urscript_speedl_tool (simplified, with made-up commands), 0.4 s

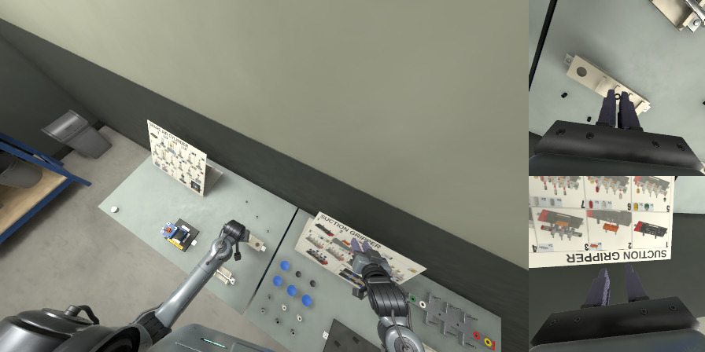R 342 678 57, 18 71 68, -97 0 25, 30. L -113 908 106, 1 100 0, -99 0 11, 11. Base. Head 15 64. Camera 992, 0 90 44, 100 0 0

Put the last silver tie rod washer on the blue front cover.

right: speedl(in_tool([0.000, 0.000, 0.000, 0.00, 0.00, 0.00]), a=5)
right: rq_move(174)
left: speedl(in_tool([0.011, 0.117, -0.080, -0.01, -0.01, -1.29]), a=5)
left: rq_move(233)
set_base([0.000, 0.000, 0.000])
set_head([0.00, 0.00])
